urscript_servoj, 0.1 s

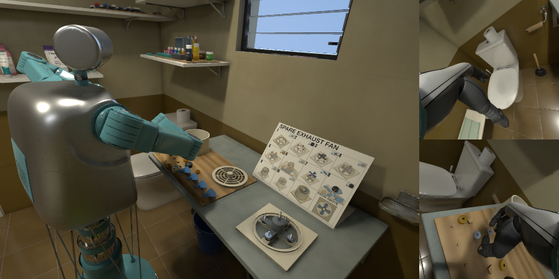R joints 66 2 -81 87 26 -78 65, 487 97 59, 0 0 -100, 95 31 0, 16, tips 17 25 106, 17 69 108, 6 43 74. L joints 28 112 -45 136 45 -49 86, 365 447 156, 0 0 -100, -91 -42 0, 96, tips 15 12 123, 21 -106 124, 4 -106 125. Torso joints 316. Base. Camera -194 -767 627, 69 59 -42, 66 -75 4
servoj([1.1543, 0.0325, -1.4133, 1.5107, 0.4521, -1.3649, 1.1305]) # right
rq_move(211) # right
set_thumb([0.017, 0.025, 0.106]) # right
set_index([0.017, 0.069, 0.108]) # right
set_middle([0.006, 0.043, 0.074]) # right
servoj([0.4904, 1.9499, -0.7808, 2.3762, 0.7935, -0.8480, 1.4940]) # left
rq_move(0) # left
set_thumb([0.015, 0.012, 0.123]) # left
set_index([0.021, -0.106, 0.124]) # left
set_middle([0.004, -0.106, 0.125]) # left
set_torso([0.316])
set_base([0.000, 0.000, 0.0000])

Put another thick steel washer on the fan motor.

servoj([1.1525, 0.0044, -1.4135, 1.4748, 0.4426, -1.3625, 1.1358]) # right
set_index([0.017, 0.070, 0.108]) # right
set_middle([0.006, 0.044, 0.073]) # right
servoj([0.4911, 1.9506, -0.7824, 2.3755, 0.7933, -0.8453, 1.4942]) # left
